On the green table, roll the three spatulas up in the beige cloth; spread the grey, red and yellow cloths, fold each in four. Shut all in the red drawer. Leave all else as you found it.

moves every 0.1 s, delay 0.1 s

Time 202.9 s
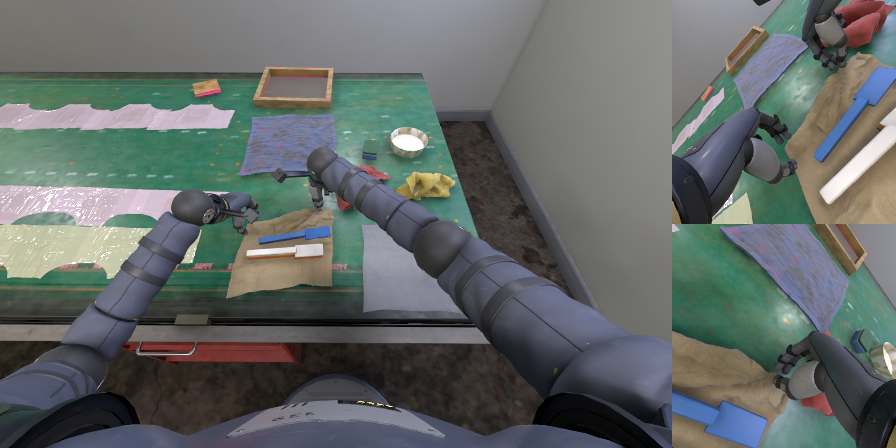C555 R487659381504598479484521596014t515532624i524561626m507561625r490541562l479540556e543597308 L440652359500600500482500402033t515477624i524429626m506430625r490459566l479460559e399617265 E500555

Rt500495500i500506499m499505500r500500502l500500502
Rr500500502l500500502
Rr500500502
Ri500499500r500500502
hold
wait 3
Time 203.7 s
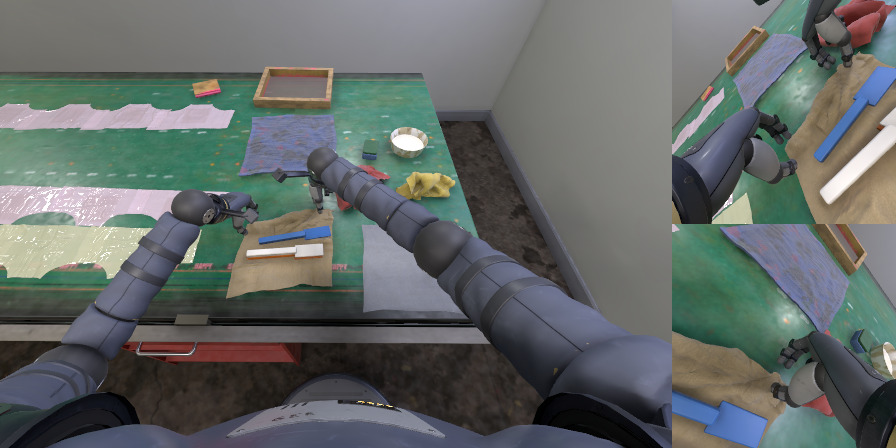C555 R487659381504598479484521596030t515524624i524569625m506569625r490540566l478539560e543597308 L440652359500600500482500402033t515477624i524429626m506430625r490459566l479460559e399617265 E500555

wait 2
R501491500503500501500e511500502
R502483499506499502500e523500503
R506479496507497502500e528503501
R510479492507496502500e531507498
R517480486506493502500
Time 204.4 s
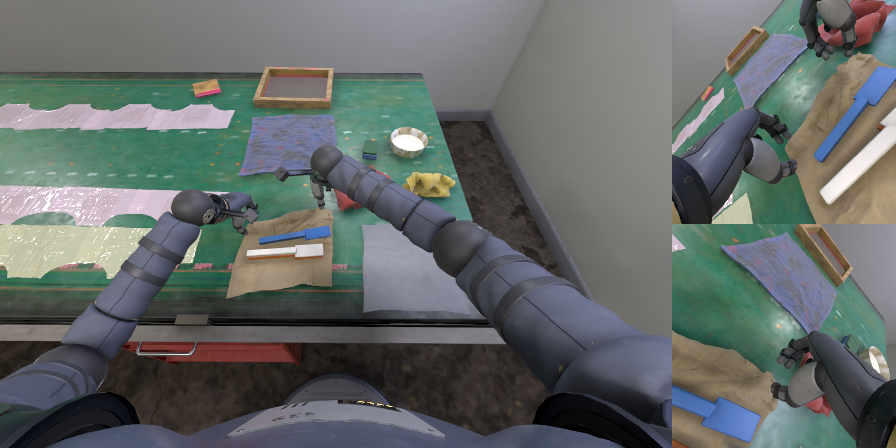C555 R488652380502599488481512597030t515524624i524569625m506569625r490540566l478539560e551598308 L440652359500600500482500402033t515477624i524429626m506430625r490459566l479460559e399617265 E500555

R523482481505489502500
R526485476505486502500
R527487473504485502500e545509482
R522490472503485501500
R515494471501487501500
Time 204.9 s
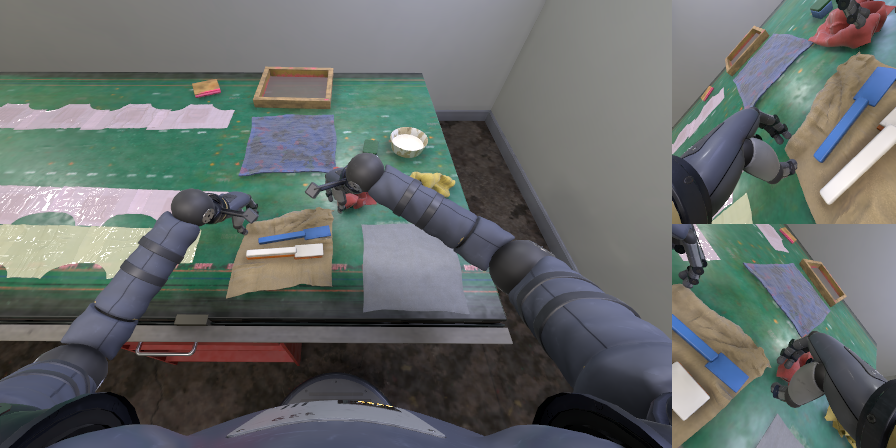C555 R502642367500600500456500590030t515524624i524569625m506569625r490540566l478539560e579604300 L440652360500600500482500402033t515477624i524429626m506430625r490459566l479460559e399617265 E500555

R509497472500489500500
R504499473500490500500
R502501472499491500500
R502502470499492500500
R501501469499492500500
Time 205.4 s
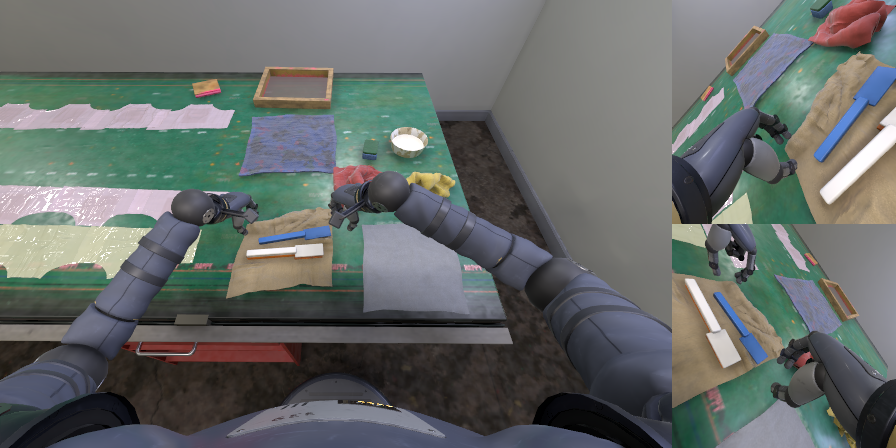C555 R505642353500600500441500581030t515524624i524569625m506569625r490540566l478539560e588605294 L440652359500600500482500402033t515477624i524429626m506430625r490459566l479460559e399617265 E500555

R501502467500492500500
R501503466500493500500
R501505466499494500500
R500504471499495500500
R500503478500497500500
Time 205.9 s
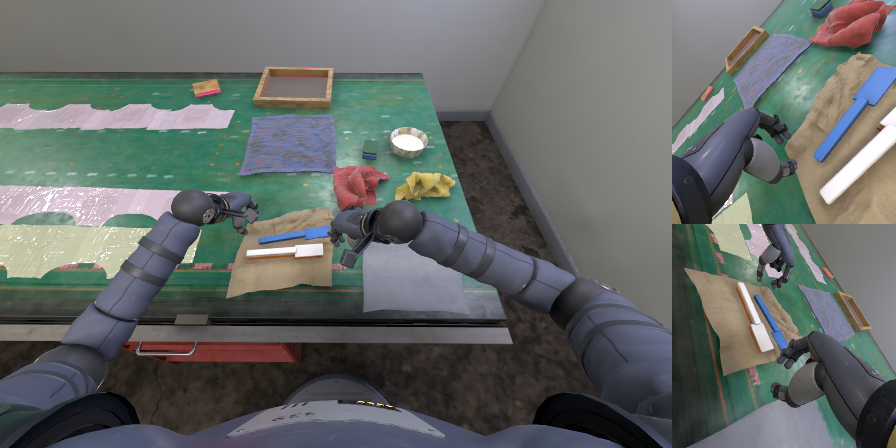C555 R505644333500600500431500572030t515524624i524569625m506569625r490540566l478539560e596607286 L440652359500600500482500402033t515477624i524429626m506430625r490459566l479460559e399617265 E500555

R500502488500498500500
hold
hold
hold
L505498500500498500500t500496500i500504500m500503500
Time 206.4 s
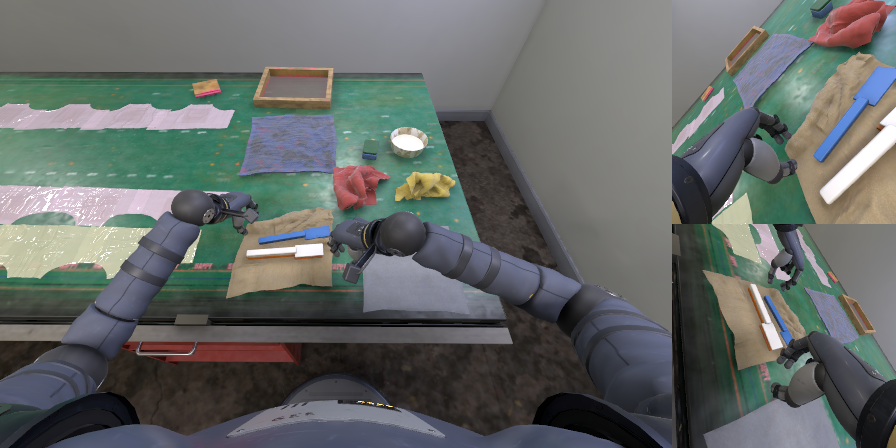C555 R505644330500600500429500571030t515524624i524569625m506569625r490540566l478539560e597607284 L440652359500600500482500402033t515477624i524429626m506430625r490459566l479460559e399617265 E500555

L510496499500496500500t501495499i499503499m500502499
L515495499500494500500t500497500i500503500m500503500
L519496499500493500500t500497500i500502500
L520497499500493500500t500500501i500501500
L520497499500492501500t500497499i499502499m500502499
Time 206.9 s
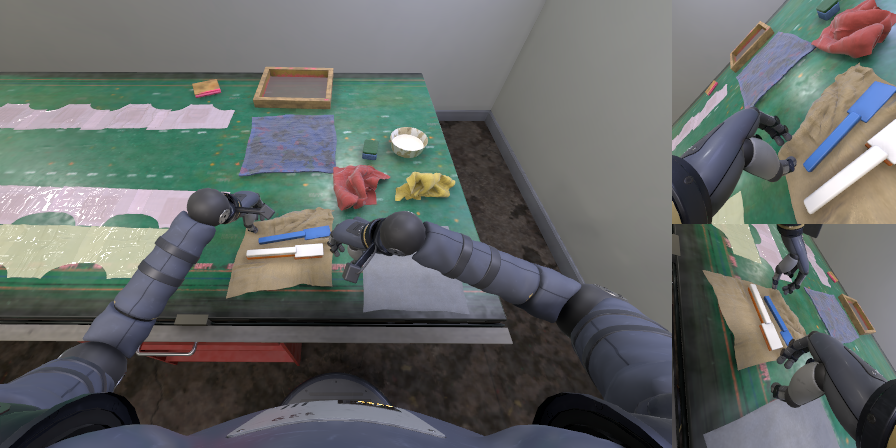C555 R505644330500600500429500571030t515524624i524569625m506569625r490540566l478539560e597607284 L448650359501600500491500400024t515472624i524433625m506433625r490459566l479460559e404620267 E500555

L520498498500492501500t500501500i500499500m501500500
L520499498500493500500i500499500m500499500
L521501498500493500500e517505506
L522502498500492500500
L522504498500491500500
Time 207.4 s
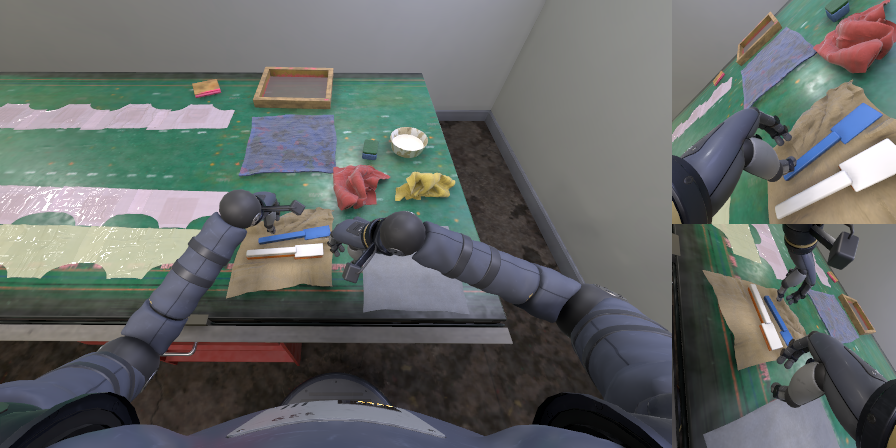C555 R505644330500600500429500571030t515524624i524569625m506569625r490540566l478539560e597607284 L459650358500600500506500400025t515473624i524433625m506433625r490459566l479460559e414624270 E500555

R500500500 L522505498500492500500
L518507498500494500500
L511509499500496500500
L505511499
L502511500500499500500
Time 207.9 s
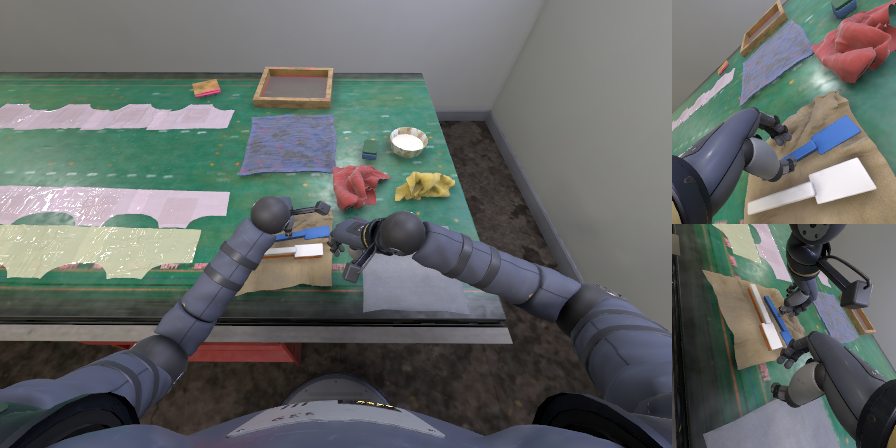C555 R505644330500600500429500571030t515524624i524569625m506569625r490540566l478539560e597607284 L468654357500600500518500402025t515473624i524433625m506433625r490459566l479460559e425627270 E500555

L500507500
hold
hold
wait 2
L499500500
hold
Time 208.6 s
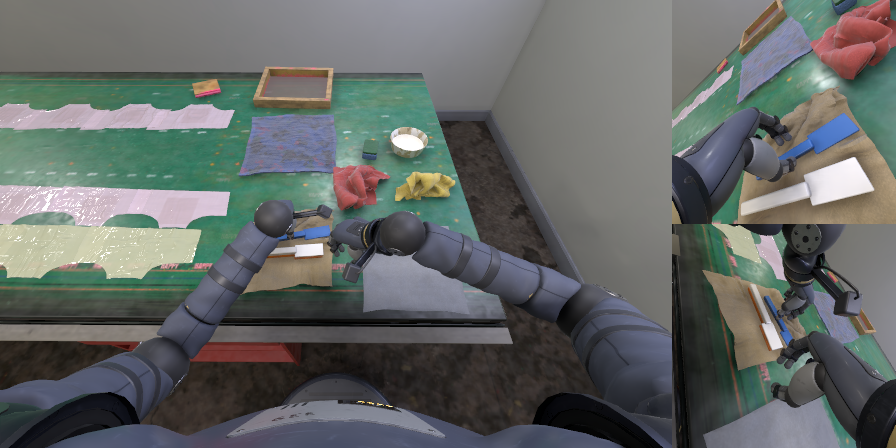C555 R505644330500600500429500571030t515524624i524569625m506569625r490540566l478539560e597607284 L468656357500600500519500402025t515473624i524433625m506433625r490459566l479460559e426627270 E500555

hold
L500499500
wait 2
L500502499
L500504499
L500506499500501500500
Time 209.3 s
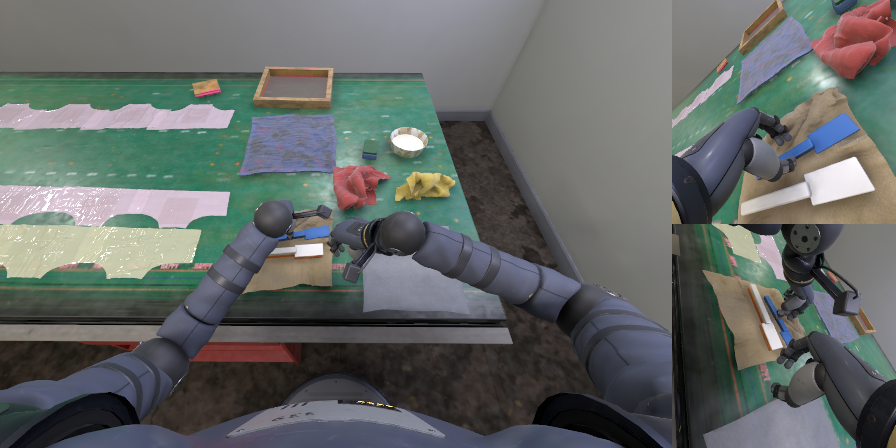C555 R505644330500600500429500571030t515524624i524569625m506569625r490540566l478539560e597607284 L468657357500600500519500402025t515473624i524433625m506433625r490459566l479460559e426627269 E500555

L500505500
L500505500
L500505499
L500505499
L500505499
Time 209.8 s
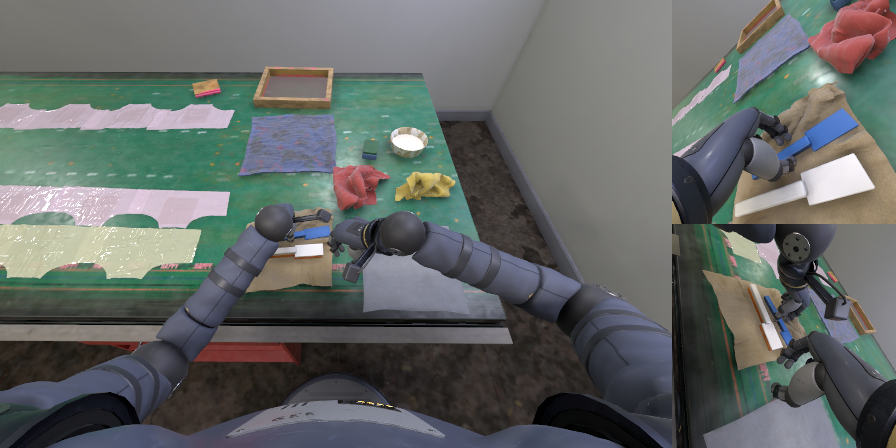C555 R505644330500600500429500571030t515524624i524569625m506569625r490540566l478539560e597607284 L468660357500600500518500402025t515473624i524433625m506433625r490459566l479460559e425627268 E500555

hold
hold
hold
Lt500495500i500504500m500505500
hold
Li500504500m500505500
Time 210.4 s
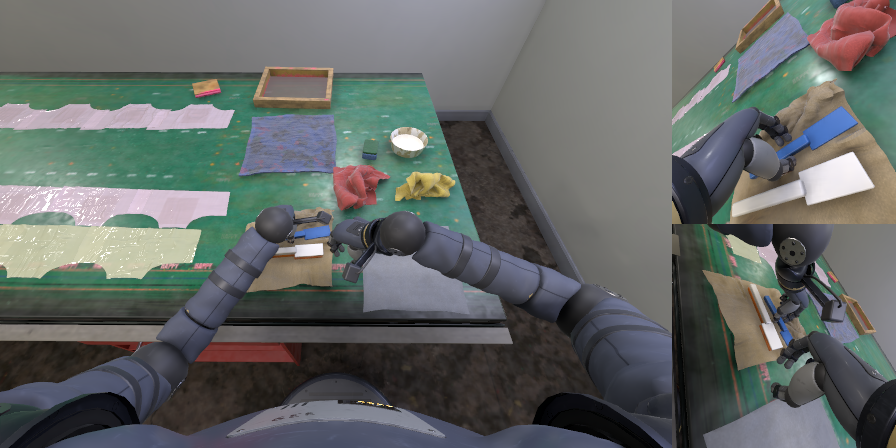C555 R505644330500600500429500571030t515524624i524569625m506569625r490540566l478539560e597607284 L468661357500600500518500402021t515471624i524435625m506435625r490459566l479460559e425628268 E500555

Lt500496500i500504500m500505500
Lt500501500i500504500m500501500
Li500505500m500499500
Lt500495499i500502500m500503499
Lt501489498i499503499m500505499r500500498l500500498
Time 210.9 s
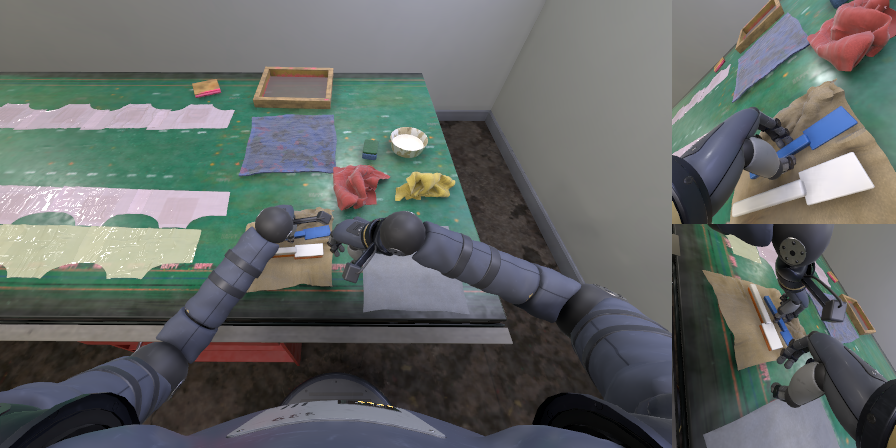C555 R505644330500600500429500571030t515524624i524569625m506569625r490540566l478539560e597607284 L468661357500600500518500402017t515471625i524440626m506438625r490459566l479460559e425628268 E500555

Lt501486496i499504498m500507498r500500497
Ll501500497
Lt501487496i499505498m499507497r500500497
Lr500500497l501500498
Ll500500498
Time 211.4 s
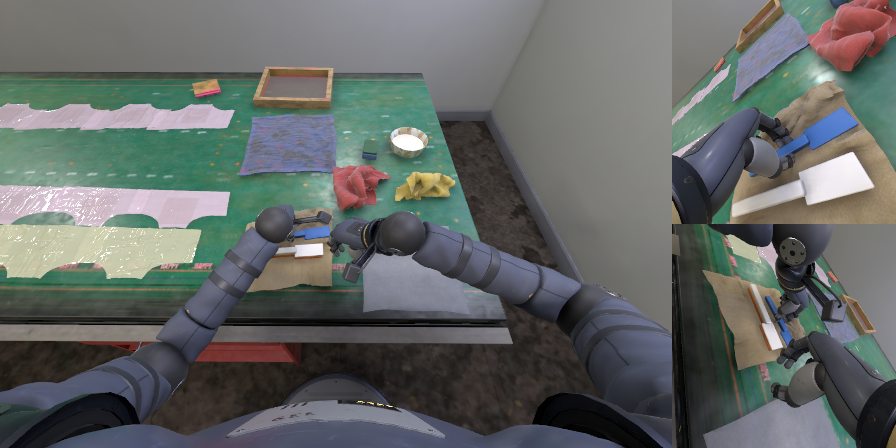C555 R505644330500600500429500571030t515524624i524569625m506569625r490540566l478539560e597607284 L468661357500600500518500402014t515468624i523439625m506439625r490459562l479460556e425628268 E500555

Lr500500497l500500498
hold
Lr500499497l500499498
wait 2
L500496500r499499498l500499498
L500491500
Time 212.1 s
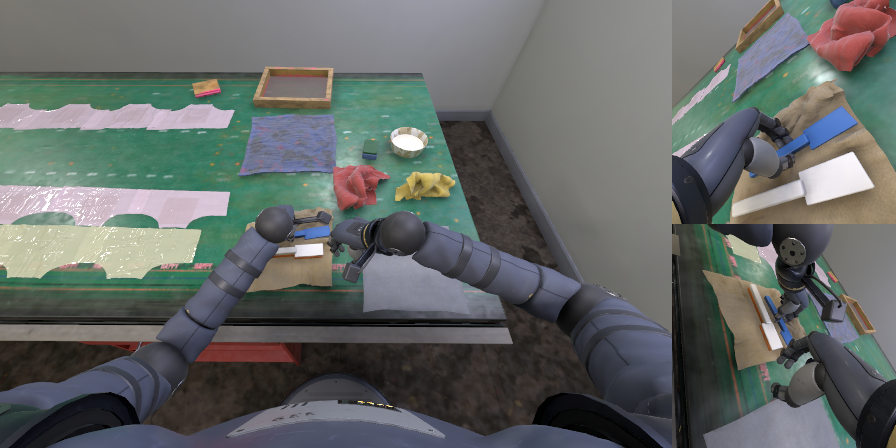C555 R505644330500600500429500571030t515524624i524569625m506569625r490540566l478539560e597607284 L468661357500600500518500402014t515468624i523439625m506439625r490459557l479459552e425628268 E500555

L500487500
L500486499
L500487499
L499490498
L498492495500502500500
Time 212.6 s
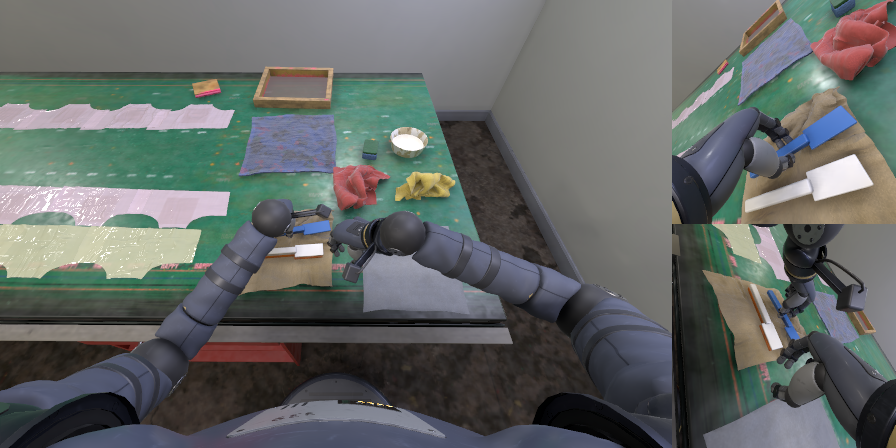C555 R505644330500600500429500571030t515524624i524569625m506569625r490540566l478539560e597607284 L468654356500600500518500402014t515468624i523439625m506439625r490458556l478458551e425627269 E500555

L497493491499503500500
L496495487499503500500
L495497484500503500500
L495498484500503500500e486499489
L495499486500503500500
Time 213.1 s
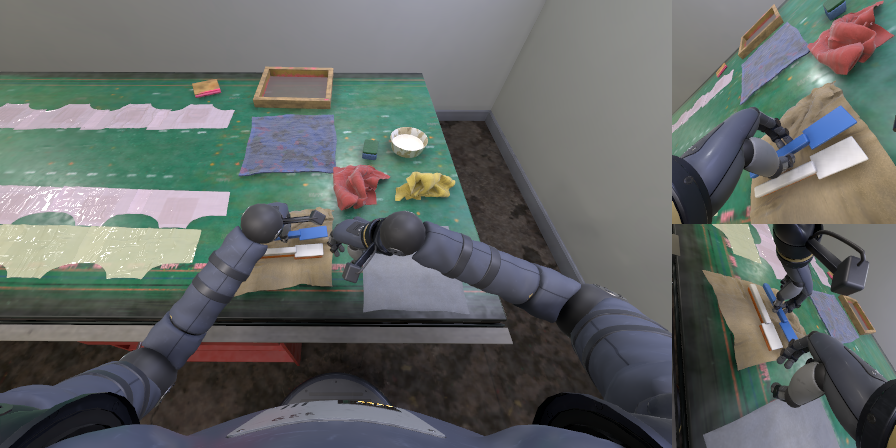C555 R505644330500600500429500571030t515524624i524569625m506569625r490540566l478539560e597607284 L466651350500600500513500401014t515468624i523439625m506439625r490458556l478458551e421627266 E500555

L496502487500503500500
L497503487500503500500
L497503489
L498502492500501500500
L499502496
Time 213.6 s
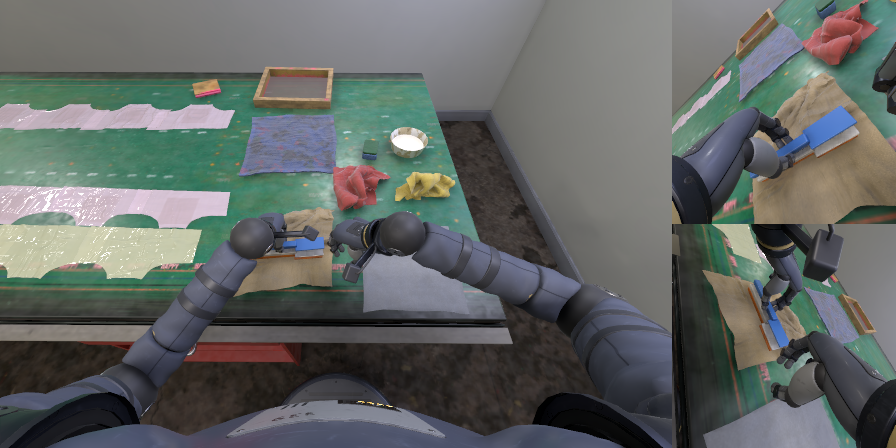C555 R505644330500600500429500571030t515524624i524569625m506569625r490540566l478539560e597607284 L464652343500600500508500400014t515468624i523439625m506439625r490458556l478458551e416627260 E500555

hold
L500500500
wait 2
L500501499t500488497m500506498r500499500
L500502499
L499503500
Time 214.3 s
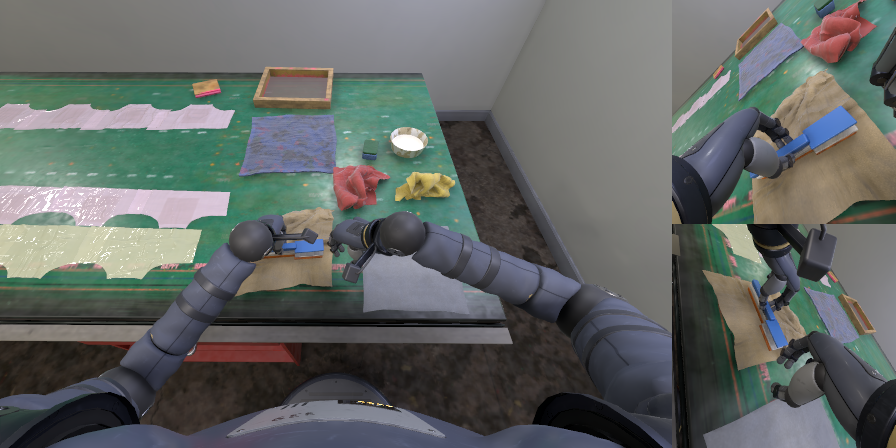C555 R505644330500600500429500571030t515524624i524569625m506569625r490540566l478539560e597607284 L464653342500600500508500400014t515468624i523439625m506439625r490458556l478458551e415627259 E500555

L499503500
L500503499
L500502499
hold
hold
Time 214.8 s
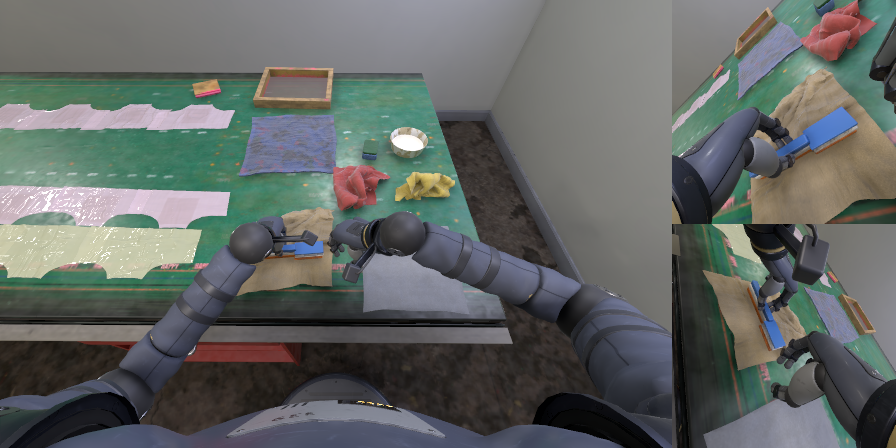C555 R505644330500600500429500571030t515524624i524569625m506569625r490540566l478539560e597607284 L464654342500600500508500400014t515468625i523439625m506439626r490457556l478458551e415628258 E500555

Lt500490497i500504499m500505498
L500502500t500497499i500501499m500502499
Lt500501500i500499500m500499500
Lt500502500i500497500m500498500
L500502500t500503500i500496500m500496500
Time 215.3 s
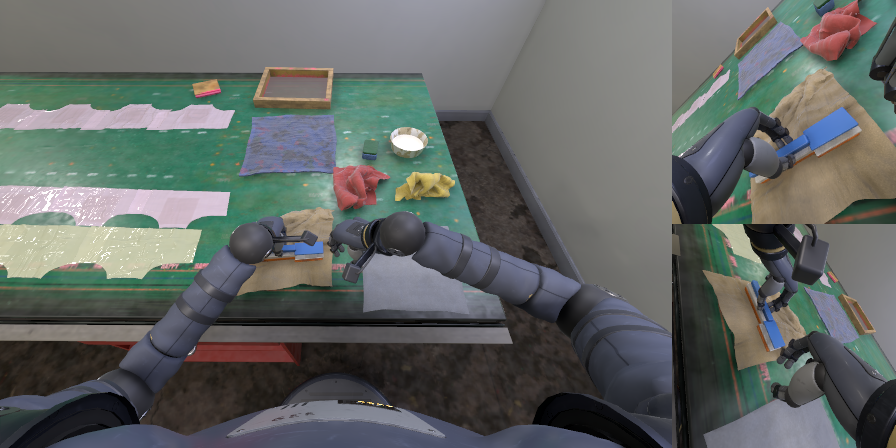C555 R505644330500600500429500571030t515524624i524569625m506569625r490540566l478539560e597607284 L464654342500600500508500400016t514469625i524439625m506439625r490457556l478458551e415628258 E500555

Lt500504500i500495500m500495500
Lt500506500i500496500m500494500r500500503l500500503
Lt501505500r500501504l500501503
Lt501505500m500498500r500503505l501502506
Li500499501r500502505l500501503
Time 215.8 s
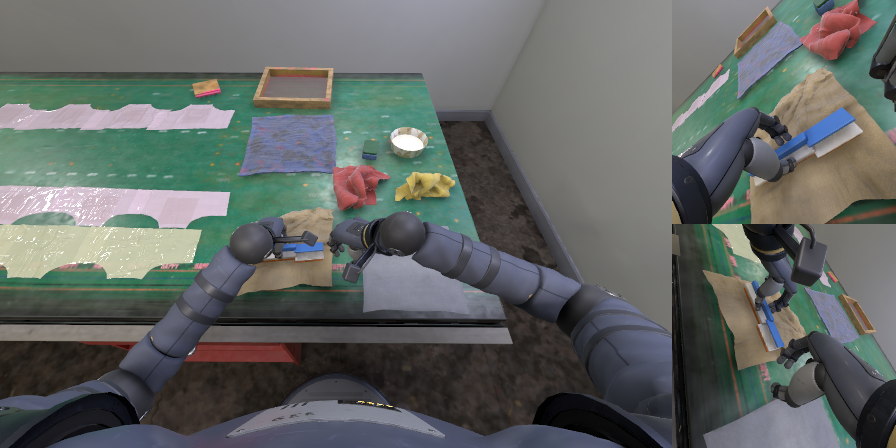C555 R505644330500600500429500571030t515524624i524569625m506569625r490540566l478539560e597607284 L464655342500600500508500400028t514475624i524433625m506432625r490458559l478459553e415628258 E500555

Lr500500504l500500503
Lr500499503l500500502
Lt500499500r500500502
Lt500498500r500500502
Li500500499l501500501
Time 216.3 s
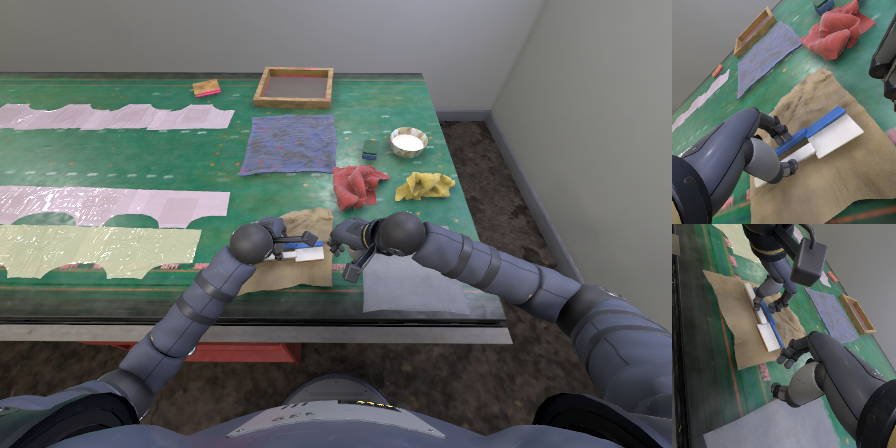C555 R505644330500600500429500571030t515524624i524569625m506569625r490540566l478539560e597607284 L464655342500600500508500400031t515477624i524432626m506431625r490459565l478460558e415628258 E500555

Lt500498500r500500501
hold
Rt500499500i500502500m500501500 L500499500t500501500i500497500m500498500l500501501
R499501499500499500500 L499493500t500502500
R498502498500498500500 L499486500
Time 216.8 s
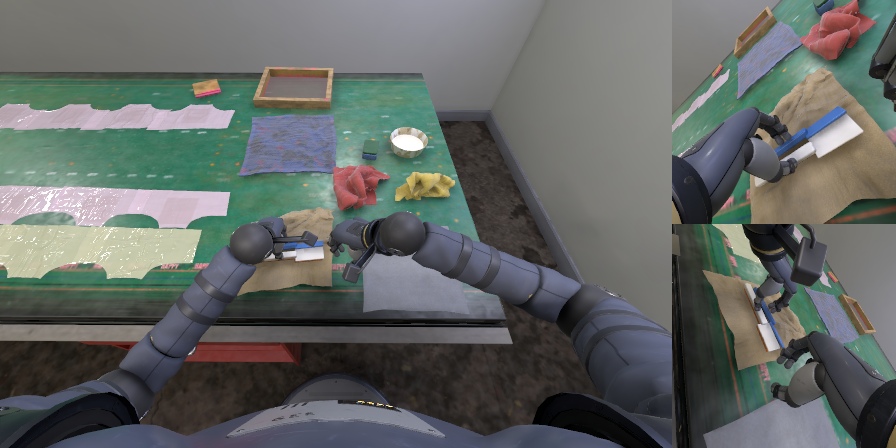C555 R505644330500600500429500571031t515524624i524569625m506570625r490540566l478539560e597607284 L464654342500600500508500400030t515475624i524431625m506431625r490459566l479460559e415628258 E500555

R497504496500497500500m500501500 L499483500500502500500
R495504495500496500500 L498484499500504500500
R494504496500495500500 L494490496500506500500
R494503497500495500500 L491496493500509500500
R494502496500496500500 L488498489500512500500
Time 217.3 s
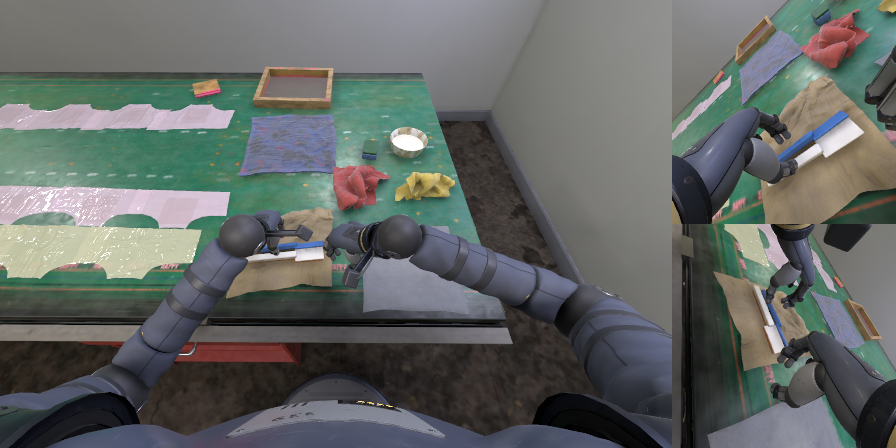C555 R503646328500600500425500566033t515523624i524571625m506571625r490540566l478539560e596608284 L462647341500600500502500400033t515477624i524429625m506429625r490460566l478461560e412626260 E500555

R494502496500496500500e498498504 L485499486500513500500
R494503497500496500500 L483499484500515500500
R493503497500497500500 L483499482500516499500
R493503497500497500500 L482499482500517499500
R493503497500496500500 L483500482499517500500
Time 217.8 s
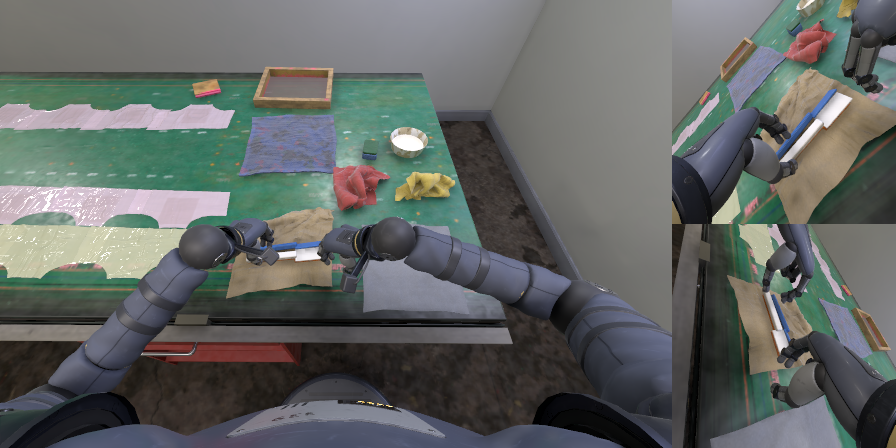C555 R500648326500600500420500560033t515523624i524571625m506571625r490540566l478539560e595608286 L454646333500600500476500403033t515477624i524429625m506429625r490460566l478461560e396619252 E500555

R493503497500496500500 L484500483499516500500
R494504497500497500500 L486500484500516500500
R494505497500497500500 L488502486500515500500
R493506497500496500500 L489504488500514500500
R493507497500496500500 L489508488500514500500
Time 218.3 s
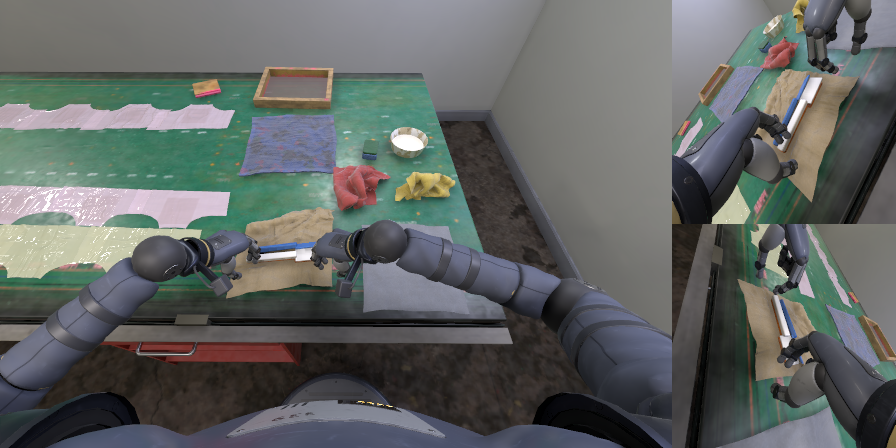C555 R496650325500600500416500555033t515523624i524571625m506571625r490540566l478539560e592609287 L446647324500600500447500415033t515477624i524429625m506429625r490460566l478461560e380605245 E500555

R493508497500497500500 L490513488500514499500
R493509497500497501500 L491516489499514499500
R493510497500497501500 L492516490500513500500
R494509498500498500500 L494513492500511500500
R496506499500498500500 L495511494500508500500
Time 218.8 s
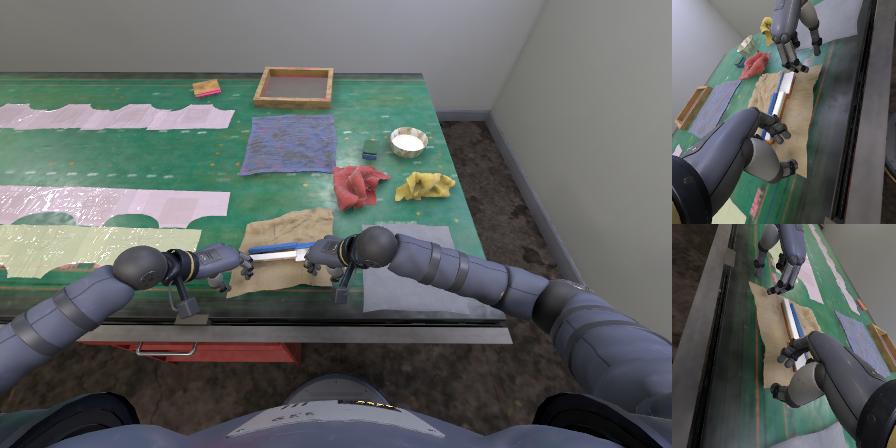C555 R492655323500600500413500549033t515523624i524571625m506571625r490540566l478539560e589611287 L440654318500600500425500434033t515477624i524429625m506429625r490460566l478461560e371593242 E500555

R498503499 L497506497500504500500
hold
hold
hold
R500502500 L500502501
R499504500 L501504501
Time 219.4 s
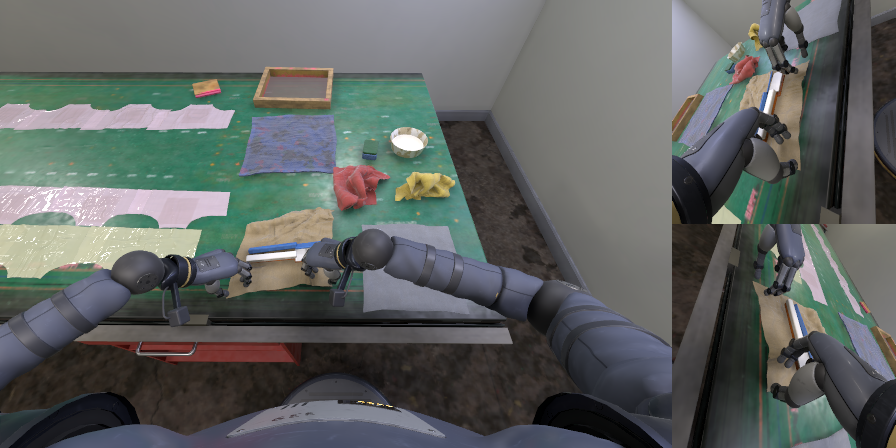C555 R491656323500600500412500547033t515523624i524571625m506571625r490540566l478539560e588611287 L439656317500600500421500438033t515477624i524429625m506429625r490460566l478461560e371592242 E500555

R499506501 L501506501
R499508501 L500508502
R499507501 L501507502
R500505501 L501505501
hold
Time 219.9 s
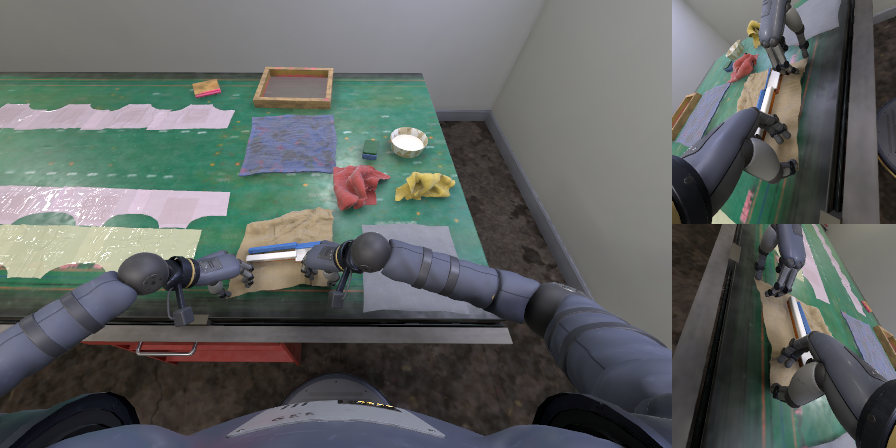C555 R490660323500600500412500547033t515523624i524571625m506571625r490540566l478539560e588612286 L439660317500600500421500438033t515477624i524429625m506429625r490460566l478461560e372595243 E500555

hold
R500500500 L500500500
hold
hold
R500501500 L500501500
R500502500
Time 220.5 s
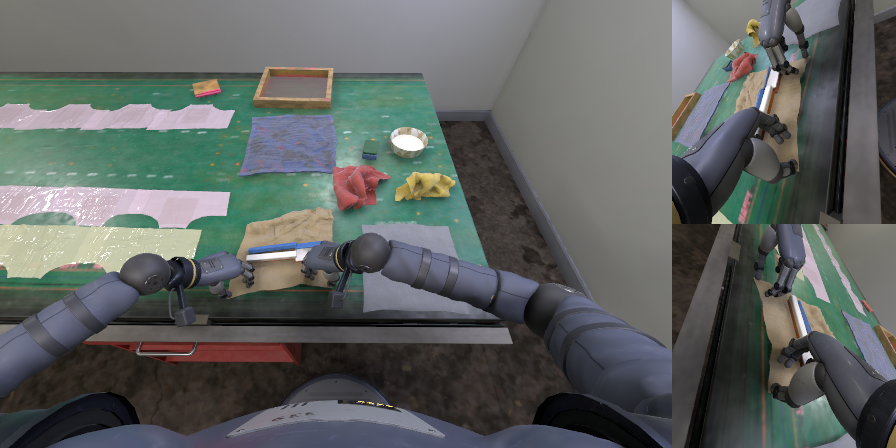C555 R490661324500600500412500547033t515523624i524571625m506571625r490540566l478539560e588612286 L439661318500600500421500438033t515477624i524429625m506429625r490460566l478461560e372595243 E500555

R500503500 L500501500
R500503500 L500501500
R500504499 L500502500
hold
R501504500
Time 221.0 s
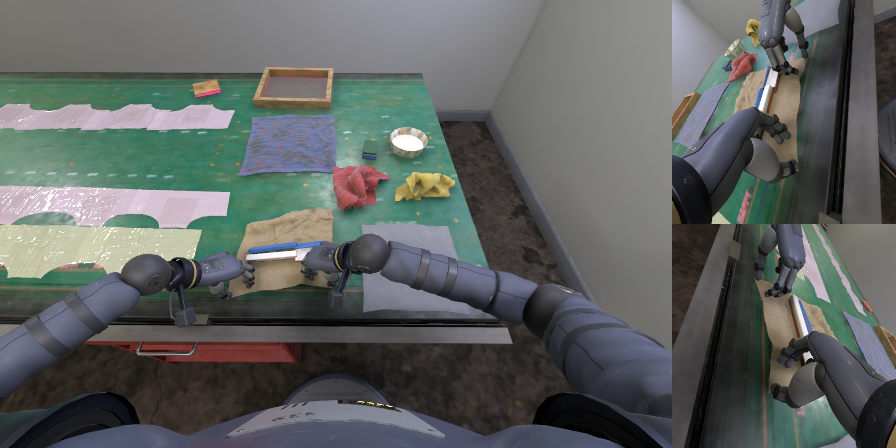C555 R490661324500600500412500547033t514523624i524571625m506571625r490540566l478539560e587612286 L439661318500600500421500438033t515477624i524429625m506430625r490460566l478461560e372595243 E500555

L500502500
Rt501500501 Lm500499500
Ri500500501
Rm501500501
hold
Rt501505500i500495500m500496500 Lt500496500i500503500m500504500
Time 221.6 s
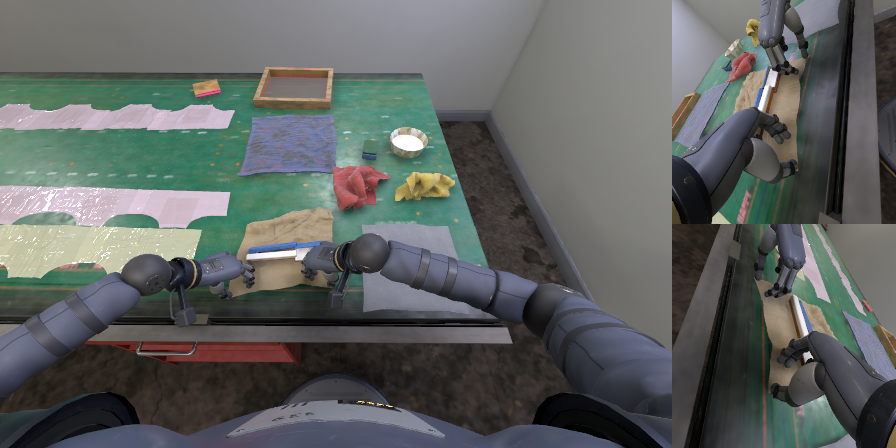C555 R490661324500600500412500547033t514523625i523570626m506571625r490540566l478539560e587612287 L439661318500600500421500438033t515477624i524429625m506429625r490460566l478461560e372595243 E500555

R500505500t501506500i500494500m500494500 Lt500495500i500504500m500505500
R500504500t500507500i500493500 L501502501i500504500m500505500
R500504500t501503499i500492499m500494500 Lt501494500i500505500m500505500
R499504501i500491499m500494500 L501503501t501496500i500505500m500505500
Rt501503499i500492499m500494500 L501503502t501498499i500505500m500505500
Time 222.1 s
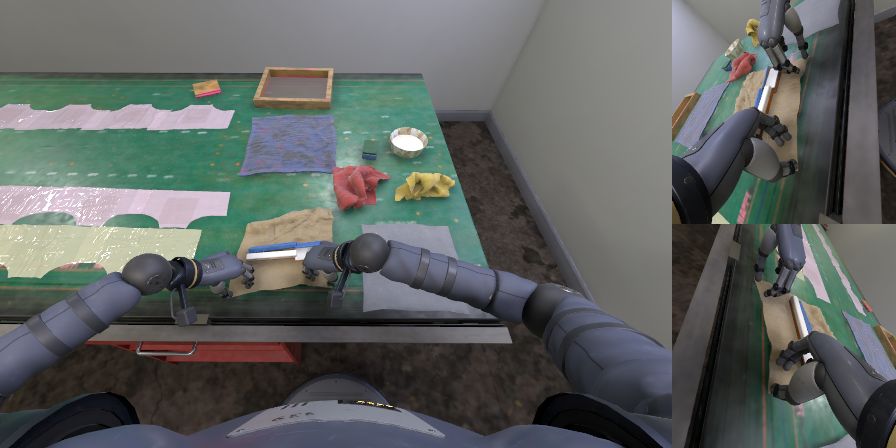C555 R490661324500600500412500547027t514523625i524565626m507564626r490540566l478539560e587612287 L439661318500600500422500438028t514477625i524432625m506435625r490460566l478461560e373596243 E500555

R499504501i500493499m500494499 L502502502i500506500m500505500
Ri500498500m500494500 Lt500497499i500506500m500505500
R500504500m500494500 Li500507500m500505500
Ri499499499m500495500 L500503500i500507499m500505500
R499503500m500494499 L500503500i500508499m500505500
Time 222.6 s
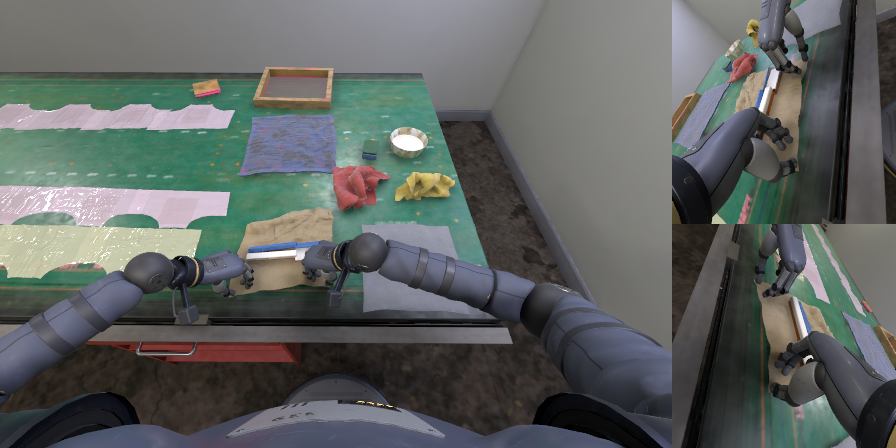C555 R489661324499600500412499548019t515524625i524560626m507555626r490540566l478539560e586612287 L440661319500600500422500438020t515475624i524438626m506443625r490460566l478461560e373597243 E500555

R499503501t500502500m500494500 L500503500i499503499m500505500
R499503501t500504500m500499500 L500503500m500505500
R499503501t501513498i500495499m499497498r500500499l501500499 L500503500m500505500
R499504501t502522495i499491498m499494496r500500497l501500497 L500503500t500495499i500504499m500502499
R498503501t502528492i498489497m499491495 Lt501486497i499508498m499505497r500500498l500499498
